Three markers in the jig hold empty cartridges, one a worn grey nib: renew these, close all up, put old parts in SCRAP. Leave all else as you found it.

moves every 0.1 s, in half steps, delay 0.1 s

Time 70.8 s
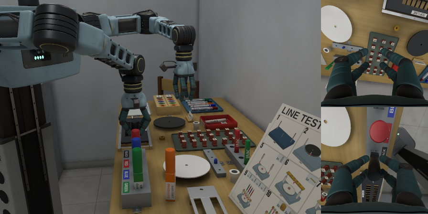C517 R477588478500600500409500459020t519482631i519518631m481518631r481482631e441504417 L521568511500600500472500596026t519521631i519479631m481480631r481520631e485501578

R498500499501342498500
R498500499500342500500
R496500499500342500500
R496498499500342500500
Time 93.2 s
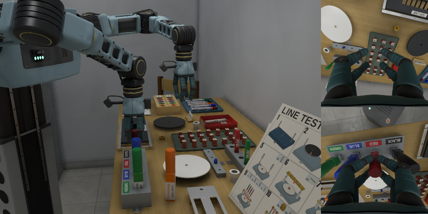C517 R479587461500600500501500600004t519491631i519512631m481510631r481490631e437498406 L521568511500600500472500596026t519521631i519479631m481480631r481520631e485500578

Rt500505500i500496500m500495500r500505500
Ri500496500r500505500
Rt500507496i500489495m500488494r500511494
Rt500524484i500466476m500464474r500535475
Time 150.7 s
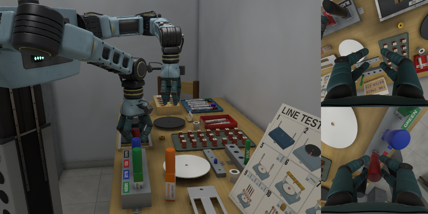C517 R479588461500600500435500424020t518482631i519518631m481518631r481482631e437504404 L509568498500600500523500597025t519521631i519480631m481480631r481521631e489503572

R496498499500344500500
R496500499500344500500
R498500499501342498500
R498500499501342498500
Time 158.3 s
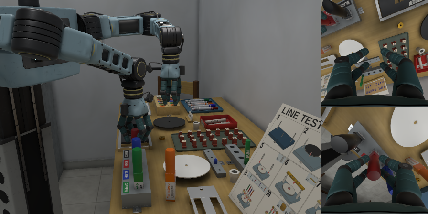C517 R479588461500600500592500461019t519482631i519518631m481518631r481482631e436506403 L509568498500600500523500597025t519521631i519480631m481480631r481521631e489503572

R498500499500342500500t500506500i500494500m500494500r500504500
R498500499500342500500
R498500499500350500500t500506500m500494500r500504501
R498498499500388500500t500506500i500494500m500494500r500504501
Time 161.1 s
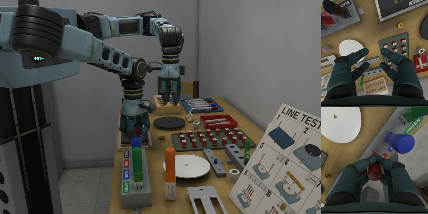C517 R479588461500600500417500445000t520499628i519506632m481503630r481496629e437504404 L509568498500600500523500597025t519521631i519480631m481480631r481521631e489503572

R498498499500658500500e502488507
R498498499500658500500
R496498499500658500500m500455444
R496498499500658500500
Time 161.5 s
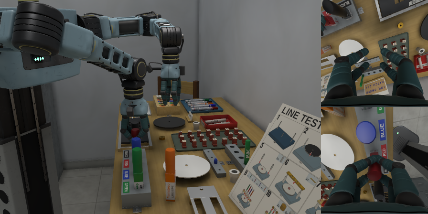C517 R479588461500600500403500525000t520499628i519506632m481502630r481496629e437502405 L509568498500600500523500597025t519521631i519480631m481480631r481521631e489503572

R496498499500658500500
R498498499500658500500
R498498499500658500500
R498498499500650500500i500452441m500455445r500544448
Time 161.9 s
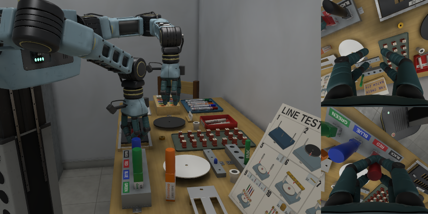C517 R479588461500600500453500589000t520499628i519506632m481503630r481496629e437501405 L509568498500600500523500597025t519521631i519480631m481480631r481521631e489504572

R496498499500612500500t499524482i500458459m500462463r500537465
Rt499502497i500484488m500488490r500513491
Rt499485503i500508499m500512501r500488502
Rt499482504i500512500m500514501r500486502
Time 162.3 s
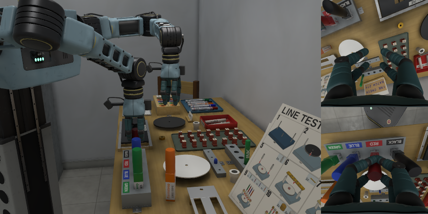C517 R479588461500600500499500600000t520497627i519505629m481504629r481496628e437500406 L509568498500600500523500597025t519521631i519480631m481480631r481521631e489504572

Rt499484504m500516502r500485503
Ri500512501m500514502r500489502
R498500501i500509501m500510502r500495501
R498500501500492500500i500504500m500504500r500499500
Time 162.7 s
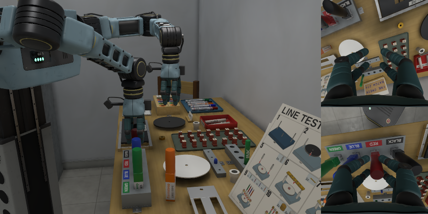C517 R479588461500600500501500600021t519482631i519519631m481520631r481482631e437500406 L509568498500600500523500597025t519521631i519480631m481480631r481521631e489504572

R498500499500454500500i500499500m500499500
R498498499500408500500m500497500
R496498499500372500500m500497500
R496500499500354500500
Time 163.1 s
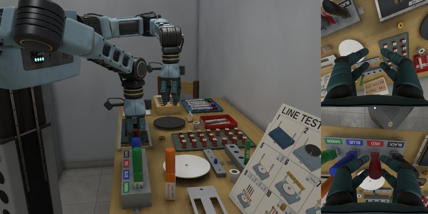C517 R479588461500600500465500594020t519482631i519519631m481519631r481482631e437501405 L509568498500600500523500597025t519521631i519480631m481480631r481521631e489504572

R496500499500346500500
R498500499501344498500
R498498499501342498500
R496498499500342500500e499502498
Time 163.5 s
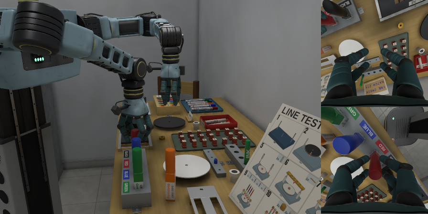C517 R479588461500600500408500539020t519482631i519518631m481518631r481482631e437503404 L509568498500600500523500597025t519521631i519480631m481480631r481521631e489504572

R496500499500342500500
R496500499500342500500
R498500499500342500500
R498498499501342498500
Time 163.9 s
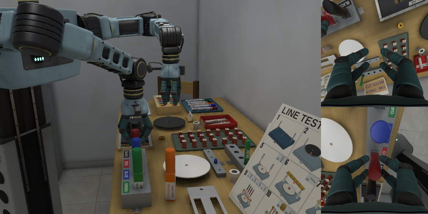C517 R479588461499600500409500457020t519482631i519518631m481518631r481482631e437504404 L509568498500600500523500597025t519521631i519480631m481480631r481521631e489503572

R498498499501342498500
R498498499501342498500
R496498499501342498500
R496500499500344500500e500502500
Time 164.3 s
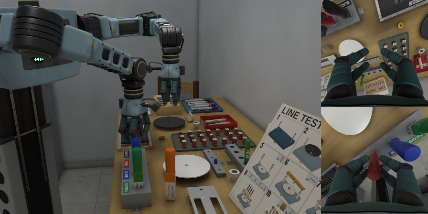C517 R479588461500600500471500404020t519482631i519518631m481518631r481482631e437505403 L509568498500600500523500597025t519521631i519480631m481480631r481521631e489503572

R496500499498344499500
R498500499499342498500
R498500499501342498500
R498498499500342500500
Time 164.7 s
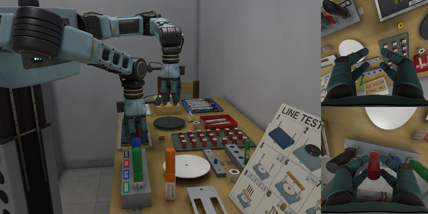C517 R479588461500600500551500414020t519482631i519518631m481518631r481482631e437505403 L509568498500600500523500597025t519521631i519480631m481480631r481521631e489503572

R496498499500342500500
R496498499500342500500
R496498499500342500500
R498498499500342500500t500504500i500495500m500495500r500504500
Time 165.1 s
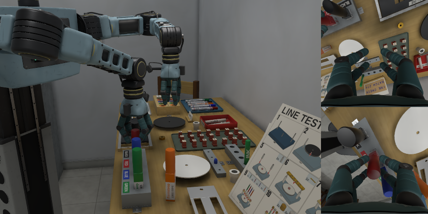C517 R479588461500600500598500481020t519482631i519518631m481518631r481482631e436506403 L509568498500600500523500597025t519521631i519480631m481480631r481521631e489503572

R498500499500342500500
R498500499500350500500t500504500i500495500m500495500r500504500
R496500499500390500500t500504500i500495500m500495500r500504500
R496498499500434500500t500504500i500495500m500495500r500504500
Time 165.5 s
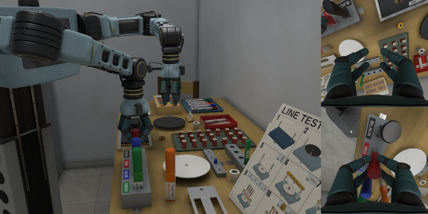C517 R479588461500600500583500555010t519486631i519513631m481513631r481486631e436507403 L509568498500600500523500597025t519521631i519480631m481480631r481521631e489503572

Rt500504500i500495500m500495500r500504500
Rt500504500i500495500m500495500r500504500
Rt500504500i500495500m500495500r500504500
R498500499t500504500i500495500m500495500r500504500
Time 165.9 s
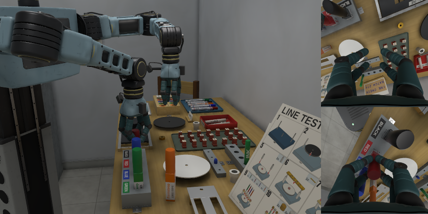C517 R479588461500600500575500566000t519491631i519507631m481508632r481491631e436507403 L509568498500600500523500597025t519521631i519480631m481480631r481521631e489503572

Rt500499500m500499500r500505500
R498500499501508498500t500499500r500505500
R498500499501546498500t500516492i500476485m500475485r500523487e500494500
R496500499500592500500t500531479i500459463m500457462r500540465
R496498499500628500500t500538467i500453441m500451441r500547443
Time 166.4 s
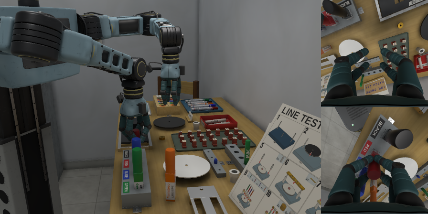C517 R479588461500600500582500557000t519493630i519504631m481505631r481494631e436506403 L509568498500600500523500597025t519521631i519480631m481480631r481521631e489503572

R498498499500648500500t500534470i500456444m500455444r500544446
R498498499500654500500
R498498499500658500500t499532473
R496498499500658500500e502496501
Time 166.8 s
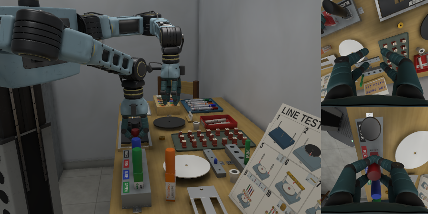C517 R479588461500600500599500485000t520498627i519503630m481502629r481497630e436506403 L509568498500600500523500597025t519521631i519480631m481480631r481521631e489503572

R496498499500658500500
R496498499501658498500
R496498501501658498500i500454442
R496498501501658498500
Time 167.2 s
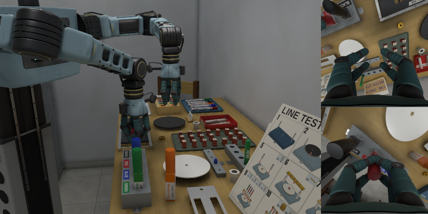C517 R479588461500600500555500417000t520497627i519504631m481502630r481496630e436505403 L509568498500600500523500597025t519521631i519480631m481480631r481521631e489503572

R498498499502658501500e503496505
R498498499502658501500 Le500504500
R498500499500658500500e503494505
R496500499500658500500i500453441 Le502510499
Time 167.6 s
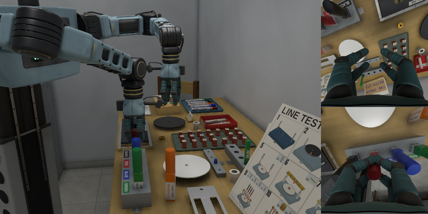C517 R479588461500600501475500403000t520497627i519504631m481502630r481496630e437505403 L509568498500600500523500597025t519521631i519480631m481480631r481521631e489503572

R498498499500658500500
R496500499500658500500
R498498499500658500500
R498498499500658500500t499529477i500455449m500457452r500542454e501490504
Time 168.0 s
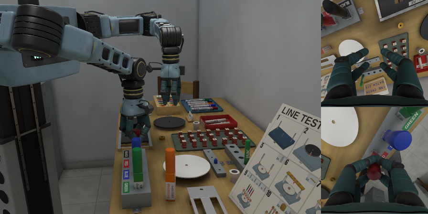C517 R479588461500600500411500454000t520497627i519504631m481503630r481496630e437504404 L509568498500600500523500597025t519521631i519480631m481480631r481521631e489504572

R499498498500658500500t499525483i500458459m500460462r500539464
R498498499500658500500t499526481i500456455m500458458r500540460
R498498499502658501500
R498498499500658500500t499525482i500457458m500459461r500538464
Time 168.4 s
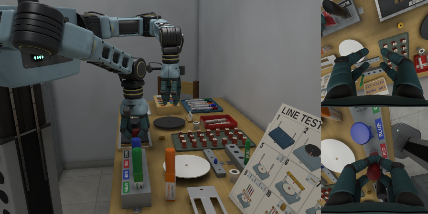C517 R479588461500600500406500534000t520497628i519505631m481503630r481497629e437502405 L509568498500600500523500597025t519521631i519480631m481480631r481521631e489504572

R497498497500658500500t499524484i500459462m500461464r500536467
R497500497500658500500
R496500499500652500500t499525483i500458460m500459461r500537465e502490507
R496500499502612501500t499516489i500468473m500468474r500528477 Le501494496
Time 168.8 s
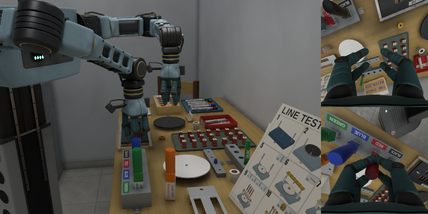C517 R479588461500600500462500593000t520497628i519505631m481504631r481497629e437501405 L509568498500600500523500597025t519521631i519480631m481480631r481521631e489504572

R498498499502568501500t499497499i500493492m500494493r500502496
Rt499482504i500515500m500514500r500481503
Rt499481505i500518501m500515500r500478505
Rt499484504r500479505
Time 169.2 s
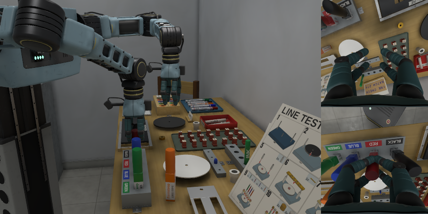C517 R479588461500600500500500600003t519489628i519509630m481511630r481495627e437501405 L509568498500600500523500597025t519521631i519480631m481480631r481521631e489503572

Rt499490502r500486503
R496500499t500497500i500504500r500494501
R496496501r500498500
R496480501t500501500
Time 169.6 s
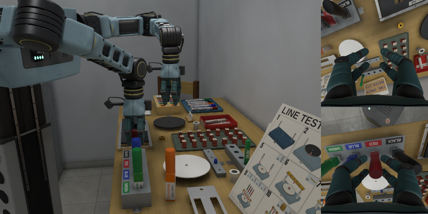C517 R479588461500600501501499600029t519477631i519522631m481522631r481477631e437501405 L509568498500600500523500597025t519521631i519480631m481480631r481521631e489503572

R498456499t500501500r500501500
R499426496
R500406487498502499500
R503418457500510500500
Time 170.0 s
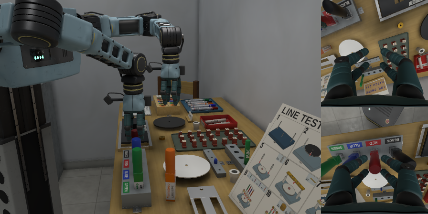C517 R479581461500600501501499600028t519478631i519522631m481522631r481478631e436496404 L509568498500600500523500597025t519521631i519480631m481480631r481521631e489503572

R506446420500520500500
R509474390500528500500
R509492373500532500500
R511500369500532500500
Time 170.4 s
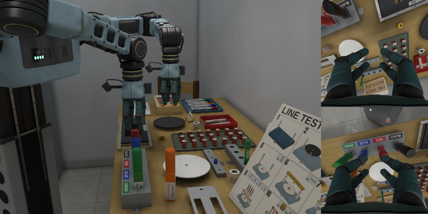C517 R481573449500600501511499599028t519478631i519522631m481522631r481478631e430492395 L509568498500600500523500597025t519521631i519480631m481480631r481521631e489503572

R509502373500530500500
R507502394498526499500
R504502418498520499500
R501500448
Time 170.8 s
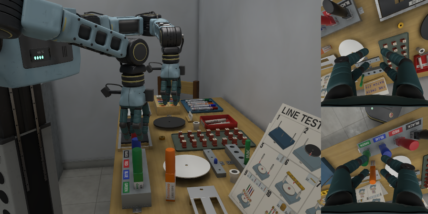C517 R483573431500600501526499596028t519478631i519522631m481522631r481478631e424493387 L509568498500600500523500597025t519521631i519480631m481480631r481521631e489503572

hold
hold
hold
hold
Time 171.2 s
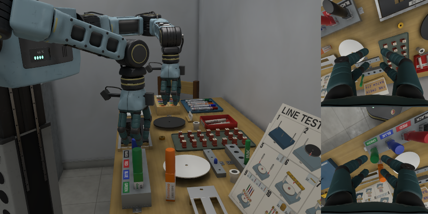C517 R483573426500600500530500595028t519478631i519522631m481522631r481478631e423493385 L509568498500600500523500597025t519521631i519480631m481480631r481521631e489503572

R498518501500502500500
R498536501500504500500
R496554501
R496562501500504500500
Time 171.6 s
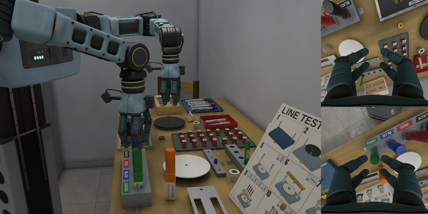C517 R483577426500600500531500595028t519478631i519522631m481522631r481478631e424495386 L509568498500600500523500597025t519521631i519480631m481480631r481521631e489503572

R496560501
R498554501
R496536501
R496522499
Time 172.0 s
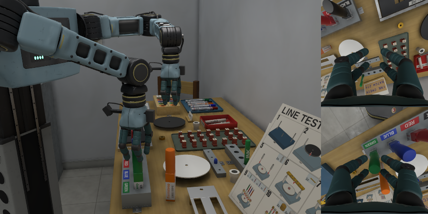C517 R483586427500600500532500595028t519478631i519522631m481522631r481478631e425499387 L509568498500600500523500597025t519521631i519480631m481480631r481521631e489503572

hold
R498502499t500505500i500495500m500494500r500506500
hold
Rt500505500i500495500
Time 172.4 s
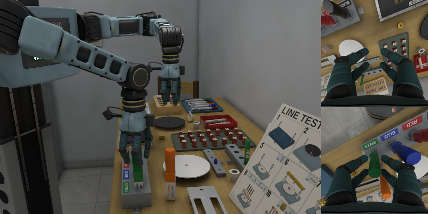C517 R483587426500600500532500595022t519481631i519519631m481519631r481482631e425500387 L509568498500600500523500597025t519521631i519480631m481480631r481521631e489503572

Rt500506500i500495500m500494500r500506500
Rt500505500i500495500m500494500r500506500
Rt500506500i500495500m500494500r500506500
Rt500506500i500495500m500494500r500506500
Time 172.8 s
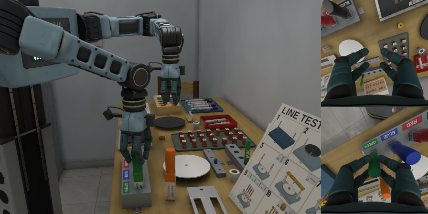C517 R483587427500600500532500595010t519487631i519514631m481512631r481488631e425500387 L509568498500600500523500597025t519521631i519480631m481480631r481521631e489503572

Rt500506500i500495500m500494500r500506500
Rt500506500i500495500m500494500r500506500
Rt500501500i500495500m500497500r500505500
Ri500495500m500500499
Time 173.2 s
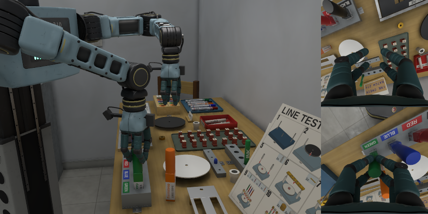C517 R483587426500600500532500595001t519492632i519509631m481508632r481493632e425500387 L509568498500600500523500597025t519521631i519480631m481480631r481521631e489503572

Rt500510495i500488494m500486493r500513493
Rt500526484i500466475m500463473r500535473
Rt500537470i500455451m500452450r500546449
R496498499500492500500t499535468i500456446m500452442r500547441
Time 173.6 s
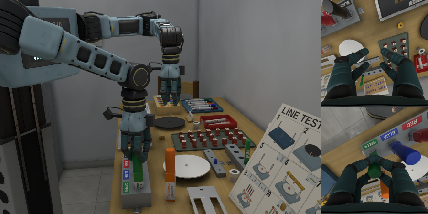C517 R483587426500600500532500595000t519498629i519504630m481503630r481497630e425500387 L509568498500600500523500597025t519521631i519480631m481480631r481521631e489503572

R496498499500454500500t499534470m500454444r500546443
R496498499500408500500t499532471
R498498499500372500500
R498498501500352500500i500454445e500506500
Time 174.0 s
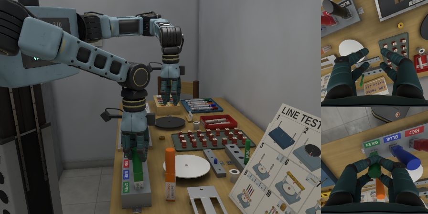C517 R483587426500600500497500600000t519500627i519506630m481503630r481496630e425501386 L509568498500600500523500597025t519521631i519480631m481480631r481521631e489503572

R496498501500346500500t499531473
R496500501500342500500
R498500499500342500500
R498500499501342498500i500453444
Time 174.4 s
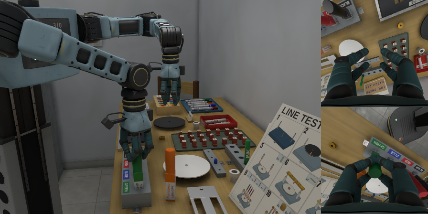C517 R483587427500600500425499566000t519500627i519506631m481503630r481496631e425502386 L509568498500600500523500597025t519521631i519480631m481480631r481521631e489504572

R499498498501342498500r500546442
R496498499501342498500m500456445e502504501
R496498499499342498500i500453443
R498498499499342498500
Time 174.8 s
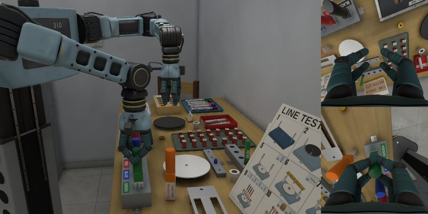C517 R483587426500600500401500488000t519500627i519507631m481502629r481496631e425502386 L509568498500600500523500597025t519521631i519480631m481480631r481521631e489503572

R498500499498342499500
R498500499500342500500m500455445
R496500499500342500500
R496498499500342500500r500547441
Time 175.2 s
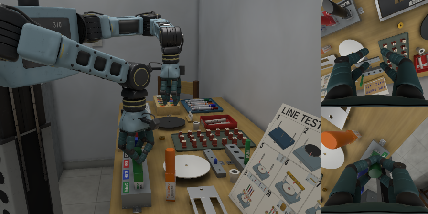C517 R483587426500600500442500418000t519500627i519507631m481501628r481496631e425504386 L509568498500600500523500597025t519521631i519480631m481480631r481521631e489503572

R496498499500342500500m500457447
R496498499500342500500
R498498499501342498500e498498499
R498498499501342498500m500458449r500548440
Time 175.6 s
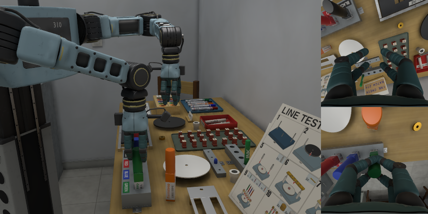C517 R483587426500600500522500402000t519500627i519507631m481500628r481495632e424505385 L509568498500600500523500597025t519521631i519480631m481480631r481521631e489503572

R498498499501342498500
R498500501500342500500
R496500501500342500500
R496500499500350500500i500453444m500458450
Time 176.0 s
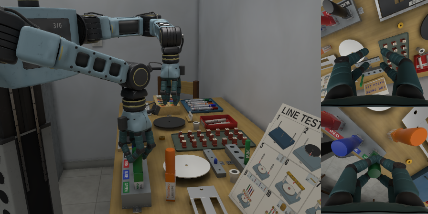C517 R483587427500600500592500460000t519500627i519507631m481500628r481494632e424505385 L509568498500600500523500597025t519521631i519480631m481480631r481521631e489504572

R496500499500388500500t499522484i500459462m500466467r500542459
Rt499501498i500484489m500491493r500516487
Rt499484504i500508499m500515503r500492498
R498498499t499483504i500511500m500518504r500490499
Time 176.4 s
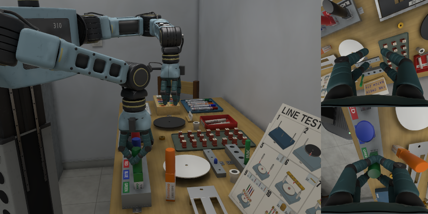C517 R483587426500600500600500496000t519497627i519505629m481501627r481493630e424505385 L509568498500600500523500597025t519521631i519480631m481480631r481521631e489504572

Rt499484504r500489501
Rt500491502i500511502m500515503
Rt500497500i500508501m500510501
R498500499500508500500i500502500m500503500
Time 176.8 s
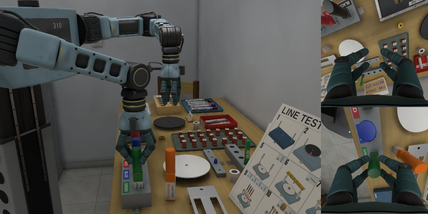C517 R483587426500600500600500497022t518481631i519519631m481519631r481483631e424505385 L509568498500600500523500597025t519521631i519480631m481480631r481521631e489504572

R498500499500546500500t500501500i500499500m500499500
R496500499500590500500e501492502
R496498499500628500500m500498500
R496498499500646500500
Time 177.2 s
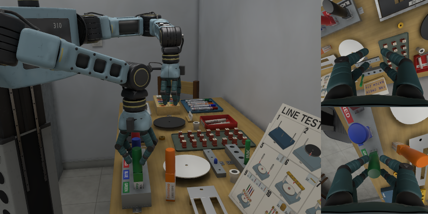C517 R483587426500600500593500463020t518482631i519519631m481519631r481482631e424505385 L509568498500600500523500597025t519521631i519480631m481480631r481521631e489504572

R498498501500654500500
R498500501500656500500
R498500499500658500500
R496500499500658500500
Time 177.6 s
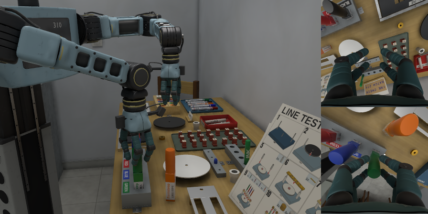C517 R483587427500600500536500407020t518482631i519518631m481518631r481482631e424504385 L509568498500600500523500597025t519521631i519480631m481480631r481521631e489504572

R496498499500658500500
R496498499500658500500e501490502
R498498499500658500500
R498500501500658500500
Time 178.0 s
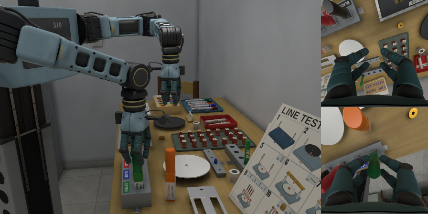C517 R483587426500600500455500411020t518482631i519518631m481518631r481482631e424503385 L509568498500600500523500597025t519521631i519480631m481480631r481521631e489504572

R498500501500658500500
R498498499500658500500
R498498499500658500500
R496498499500658500500
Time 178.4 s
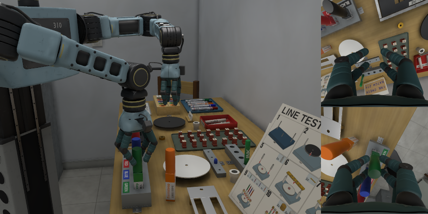C517 R483587427500600500404500474020t518482631i519518631m481518631r481482631e425503386 L509568498500600500523500597025t519521631i519480631m481480631r481521631e489504572

R496500499500658500500e505490506
R496500499500658500500
R498498499500658500500
R498498499502658501500
